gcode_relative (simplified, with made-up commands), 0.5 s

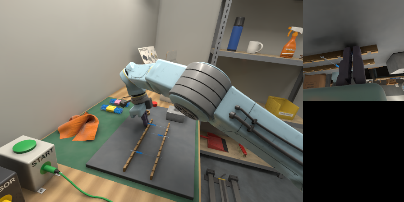R 587 -236 33, -34 0 -94, 0 -100 0, 4. Base. Camera 451 318 364, 20 -90 -39, -96 -25 10

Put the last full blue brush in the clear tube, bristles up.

G91 G1 X-8.8 Y-6.5 Z60.9 A3.0 B-12.5 C2.5 S0.0
